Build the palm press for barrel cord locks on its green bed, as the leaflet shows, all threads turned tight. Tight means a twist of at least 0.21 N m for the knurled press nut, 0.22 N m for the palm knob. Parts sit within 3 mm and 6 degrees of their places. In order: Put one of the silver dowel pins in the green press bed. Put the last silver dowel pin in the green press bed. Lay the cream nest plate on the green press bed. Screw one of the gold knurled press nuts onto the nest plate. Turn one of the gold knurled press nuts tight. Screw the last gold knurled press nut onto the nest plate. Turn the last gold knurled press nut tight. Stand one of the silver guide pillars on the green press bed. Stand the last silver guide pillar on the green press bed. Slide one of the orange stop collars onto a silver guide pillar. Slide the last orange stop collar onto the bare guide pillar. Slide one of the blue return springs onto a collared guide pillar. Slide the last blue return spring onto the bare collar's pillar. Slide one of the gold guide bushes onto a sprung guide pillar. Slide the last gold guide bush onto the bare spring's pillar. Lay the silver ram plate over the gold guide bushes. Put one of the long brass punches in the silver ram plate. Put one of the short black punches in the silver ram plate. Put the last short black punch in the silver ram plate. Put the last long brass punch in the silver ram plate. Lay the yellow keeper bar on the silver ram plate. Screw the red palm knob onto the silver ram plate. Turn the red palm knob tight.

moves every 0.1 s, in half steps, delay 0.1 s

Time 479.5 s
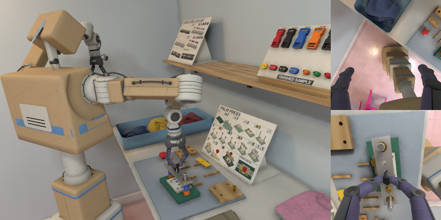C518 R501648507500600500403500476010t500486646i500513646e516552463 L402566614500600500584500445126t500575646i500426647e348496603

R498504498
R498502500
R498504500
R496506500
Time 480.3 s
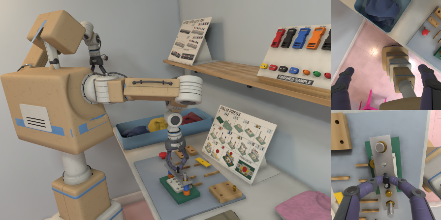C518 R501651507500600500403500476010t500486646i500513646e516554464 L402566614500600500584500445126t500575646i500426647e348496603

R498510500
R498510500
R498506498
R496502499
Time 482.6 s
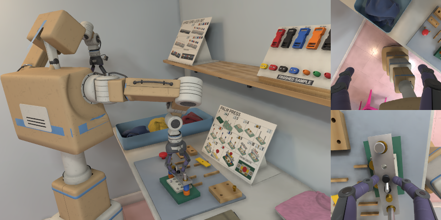C518 R501655507500600500403500476028t500477646i500521646e516555465 L402566614500600500584500445126t500575646i500426647e348496603

R498484500t500501500
R496470499t500502500i500499500
R496458499t500502500i500497500
R504452498
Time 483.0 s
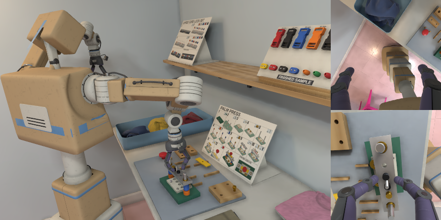C518 R501652507500600500403500476030t500477646i500524646e516554464 L402566614500600500584500445126t500575646i500426647e348496603

R519454494
R543468489
R570488479
R585506473
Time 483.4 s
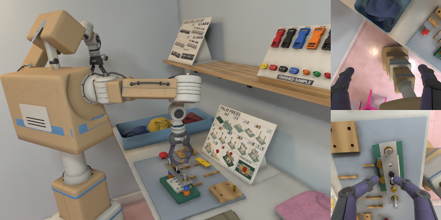C518 R508644505500600500403500476026t500478646i500521646e515551459 L401566614500600500584500445126t500575646i500426647e348496603

R591518470
R587526473
R587530473
R587532471
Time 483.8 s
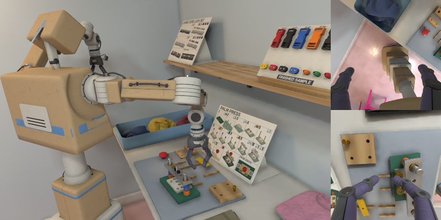C518 R527649500499600500403499476026t500478646i500521646e513552455 L402566614500600500584500445126t500575646i500426647e348496603

R585532473e512502533
R587534473e514506545
R590532475
R579532474
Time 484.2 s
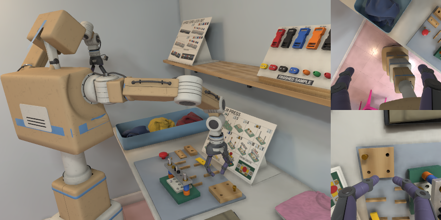C518 R545656494499600500403499476026t500478646i500521646e515553460 L402566614500600500584500445126t500575646i500426647e348496603

R568528479
R549522486
R529518490
R512512497
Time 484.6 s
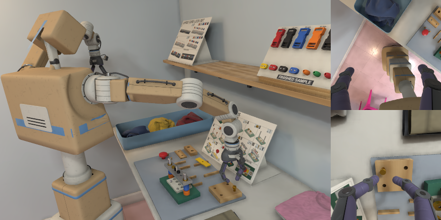C518 R559662490499600500403499476026t500478646i500521646e517558471 L402566614500600500584500445126t500575646i500426647e348496603

R502504500
hold
hold
R496496499
R496502499
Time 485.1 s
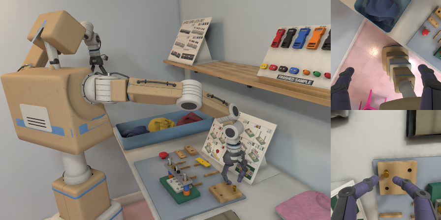C518 R560664490500600500403500476026t500478646i500521646e517560474 L402566614500600500584500445126t500575646i500426647e348496603

R496512500
R496520502
R496524500
R496520499
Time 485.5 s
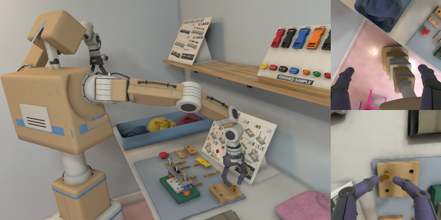C518 R560667490500600500403500476026t500478646i500521646e517563475 L402566614500600500584500445126t500575646i500426647e348496603

R496512500
hold
hold
R496496499
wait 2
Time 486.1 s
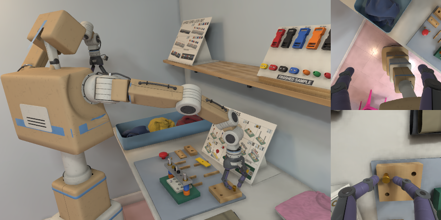C518 R560670490500600500403500476026t500478646i500521646e516565477 L402566614500600500584500445126t500575646i500426647e348496603

Rt500505500i500496500
hold
Ri500496500
Rt500505500i500496500
Ri500496500
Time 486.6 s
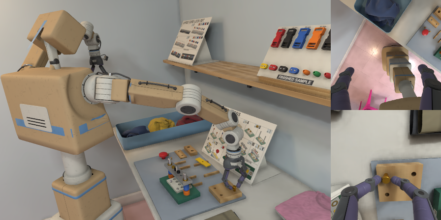C518 R560670490500600500403500476018t500483646i500518646e516565477 L402566614500600500584500445126t500575646i500426647e348496603

Rt500505500i500496500
Rt500501500i500499500
Rt500504498i500494497
Rt500508497i500487495
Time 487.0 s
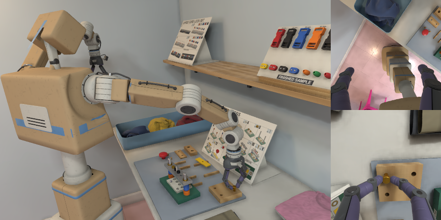C518 R560670490500600500403500476013t500486646i500516647e516565477 L402566614500600500584500445126t500575646i500426647e348496603

Rt500510495i500484493
R496492500
R496484499t500510495i500485494
R496474499t500510496
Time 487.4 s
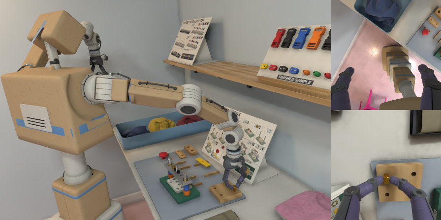C518 R560670490500600500403500476011t500487645i500514646e516565477 L402566614500600500584500445126t500575646i500426647e348496603

R496464499
R490454501
R480446502
R461446507
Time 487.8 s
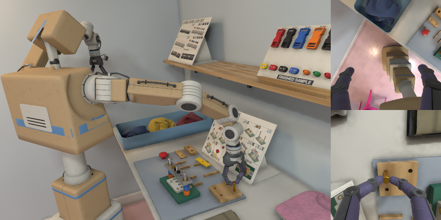C518 R559664490500600500403500476011t500487645i500514646e517560473 L402566614500600500584500445126t500575646i500426647e348496603

R433448510
R415452515
R407456518
R405460518500498502500
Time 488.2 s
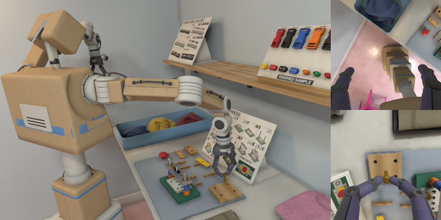C518 R548654492501600500403501476011t500487645i500514646e515553460 L401566614500600500584500445126t500575646i500426647e348496603

R404462518
R404462518
R404464518
R402466518498498502500
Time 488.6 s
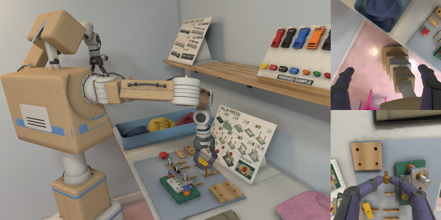C518 R531647496501600501403501475011t500487645i500514646e512551451 L401566614500600500584500445126t500575646i500426647e348496603

R402470518
R411484517
R427502513
R452514506
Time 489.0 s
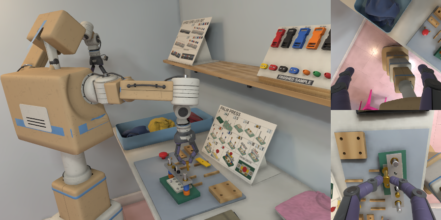C518 R510641500502600500403502474011t500487645i500514646e512551452 L401566614500600500584500445126t500575646i500426647e348496603

R476518503
R490516499
R496506500e505496507
hold
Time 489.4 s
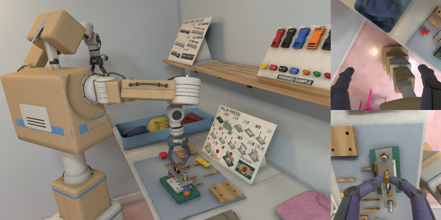C518 R504644501501600500403500474011t500487645i500514646e513552455 L402566614500600500584500445126t500575646i500426647e348496603

hold
hold
R498498498
R498500500
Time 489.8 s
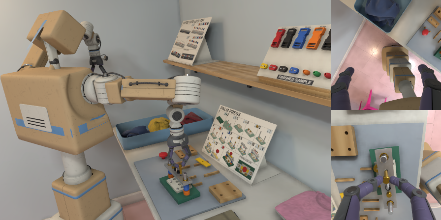C518 R504645501500600500403500474011t500487645i500514646e514551455 L401566614500600500584500445126t500575646i500426647e348496603

R498502500
R496504500
R496504500
R496504500
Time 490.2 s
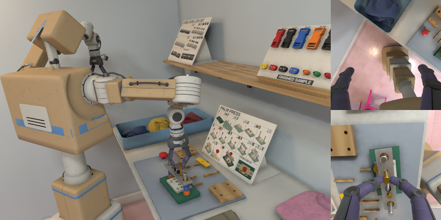C518 R504646501500600500403500474011t500487645i500514646e514551456 L402566614500600500584500445126t500575646i500426647e348496603

R498502500
R498502500
R498504498
R496506499
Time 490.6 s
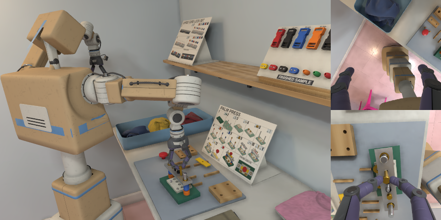C518 R504647501500600500403500474011t500487645i500514646e514552456 L402566614500600500584500445126t500575646i500426647e348496603

R496506499
R498506500
R498508500
R498508500
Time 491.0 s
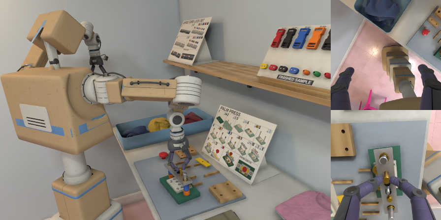C518 R504649501500600500403500474011t500487645i500514646e514552457 L402566614500600500584500445126t500575646i500426647e348496603

R498508498
R498506498
R496506500
R496508500
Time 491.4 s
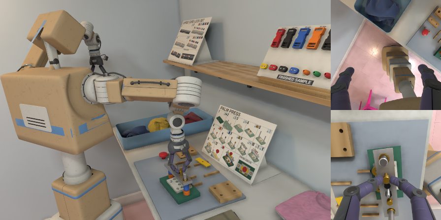C518 R504651501500600500403500474011t500487645i500514646e514553457 L402566614500600500584500445126t500575646i500426647e348496603

R498508498
R498508498
R498506500
R496502500
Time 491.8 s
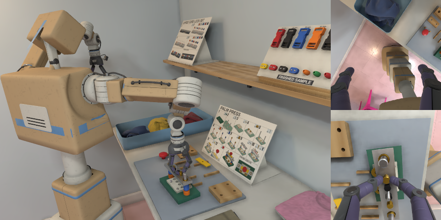C518 R504654501500600500403500474011t500487645i500514646e515554458 L402566614500600500584500445126t500575646i500426647e348496603

R496500499
hold
hold
hold
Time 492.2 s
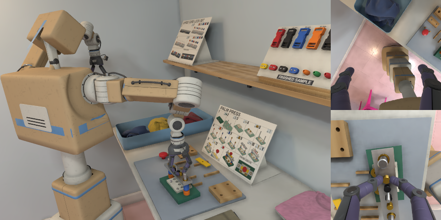C518 R504655501500600500403500474011t500487645i500514646e515554459 L402566614500600500584500445126t500575646i500426647e348496603

Rt500505498i500492497
Rt500501500i500499500
Rt500498500i500502500
Rt500496500i500504500
Rt500496500i500504500
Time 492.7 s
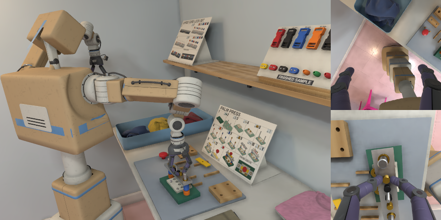C518 R504655501500600500403500474012t500486646i500515646e515554459 L402566614500600500584500445126t500575646i500426647e348496603

Rt500496500i500503500
Rt500497500
Ri500501500
R498490500t500498500i500501500
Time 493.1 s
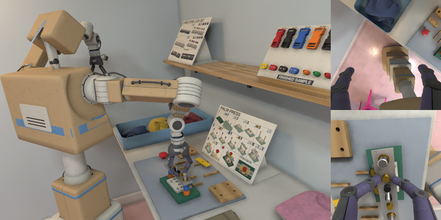C518 R504655501500600500403500474022t500481646i500519646e515554459 L402566614500600500584500445126t500575646i500426647e348496603

R498476500
R498474498
hold
R498494500
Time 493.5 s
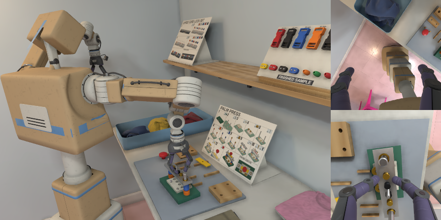C518 R504652501500600500403500474024t500479646i500520646e514553457 L402566614500600500584500445126t500575646i500426647e348496603

hold
hold
hold
hold
R496494499 L496502499
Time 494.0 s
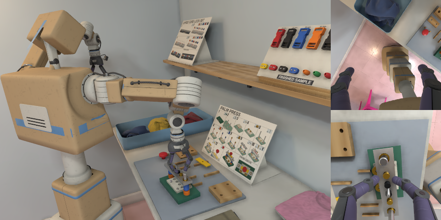C518 R504651501500600500403500474024t500479646i500520646e514553457 L402566614500600500584500445126t500575646i500426647e348496603

Re500506498 L496510499e504512500
R498496500e500514496 L496520499e506522497
Re499522494 L496526499e506530497
Re497524492 L496530499e506534499
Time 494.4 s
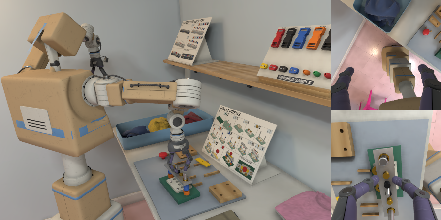C518 R504651501500600500403500474024t500479646i500520646e514554457 L401569614500600500584500445126t500575646i500426647e348499603

Re497528492 L496534500e504538500
Re497532492 L496538500e504540500
Re497532494 L496536499e504540500
Re500530496 L496536499e504540500
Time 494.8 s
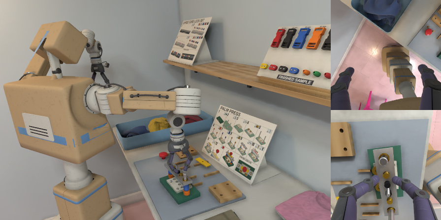C518 R504651501500600500403500474024t500479646i500520646e513560454 L401577614500600500584500445126t500575646i500426647e348506603

Re500528498 L496532499e504536500
Re500524498 L498526498e504530500
Re500518500 L498520498e504524501
R498500498 L496512499e504516501
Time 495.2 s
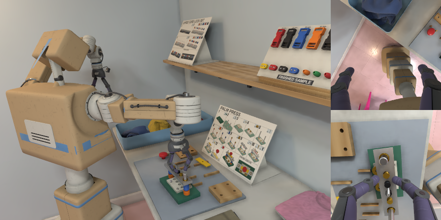C518 R504651501500600500403500474024t500479646i500520646e513566453 L402584614500600500584500445126t500575646i500426647e348514603

L496506499e504508500
hold
R496496500500498500500
hold
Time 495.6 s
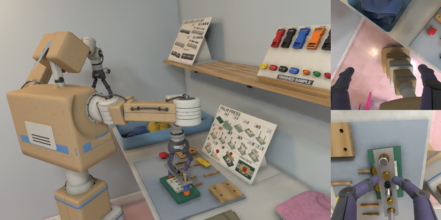C518 R504651501500600500403500474024t500479646i500520646e513568452 L402585614500600500584500445126t500575646i500426647e348515603

hold
R500484504500498500500t500493500i500507500e500490504
R503470510500494500500t500492500i500508500e503476512 Le504498500
R513458527500494500500e507464525
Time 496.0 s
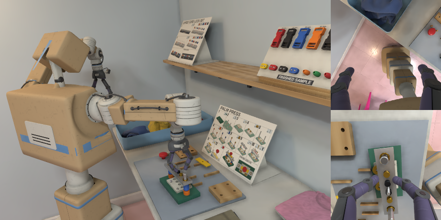C518 R504650502500600500404500473026t500478646i500521646e513567453 L402585614500600500584500445126t500575646i500426647e348515603

R524456543500494500500e511460543
R536472564500492500500e516458563
R544496579500492500500
R547522583500494500500
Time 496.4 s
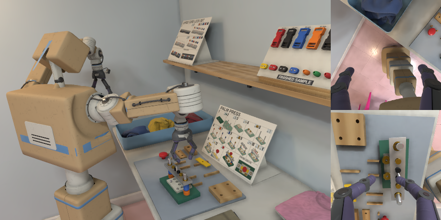C518 R509643510500600500405500468040t500471646i500528646e515560461 L401585614500600500584500445126t500575646i500426647e348515603

R546538581500494498500
R544546577502492498500 L496498499
R544548579502492498500
R544548577502492498500
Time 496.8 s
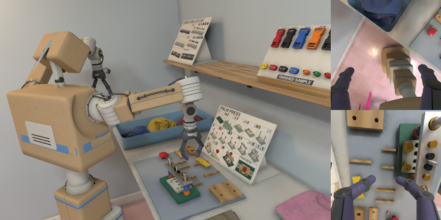C518 R520651529499600499407499462040t500471646i500528646e517557480 L402585614500600500584500445126t500575646i500426647e348515603

R544548579504492498500
R544548579504494498500
R542548577502494498500
R536542566502492498500
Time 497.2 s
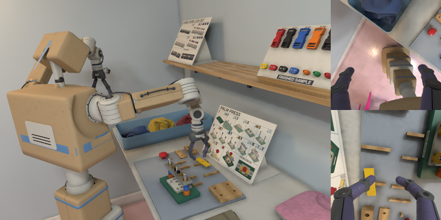C518 R530662546500600499409499458040t500471646i500528646e516563499 L402585614500600500584500445126t500575646i500426647e348515603

R529536551502492498500
R518528534502494498500e473548556
R509522521502494498500
R503512508
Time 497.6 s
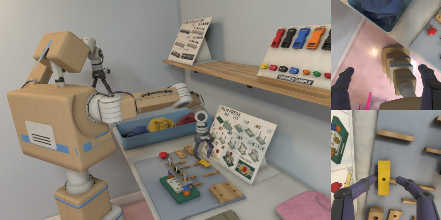C518 R536668556500600499411499453040t500471646i500528646e509571515 L402585614500600500584500445126t500575646i500426647e348515603

hold
hold
R496496497500500500500
hold
hold
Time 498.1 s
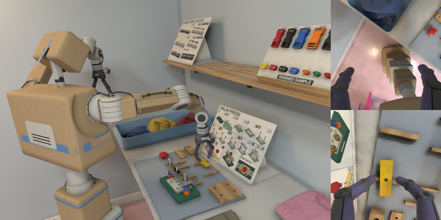C518 R537670557500600500412500452040t500471646i500528646e508574517 L402585614500600500584500445126t500575646i500426647e348515603

hold
hold
hold
R496496497
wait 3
R496506497
R496518497
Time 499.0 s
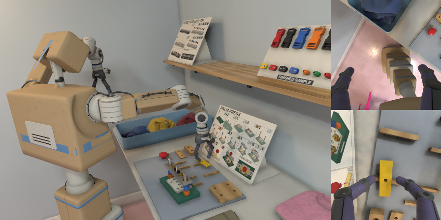C518 R537670557500600500412500452040t500471646i500528646e508574517 L402585614500600500584500445126t500575646i500426647e348515603

R496524499
R496522499
R496514499
R496506499
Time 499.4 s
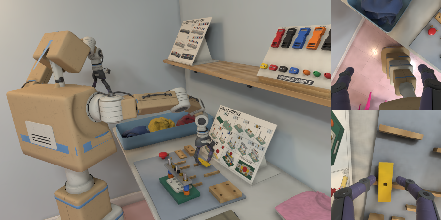C518 R537675557500600500412500452040t500471646i500528646e507577518 L402585614500600500584500445126t500575646i500426647e348515603

R496500499
hold
hold
Rt500504500i500496500
hold
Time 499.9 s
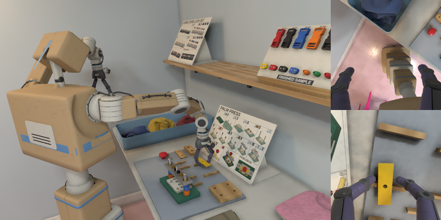C518 R537676557500600500412500452040t500471646i500528646e507578518 L402585614500600500584500445126t500575646i500426647e348515603

Rt500504500i500496500
Rt500504500i500496500
Rt500504500i500496500
Rt500504500i500496500
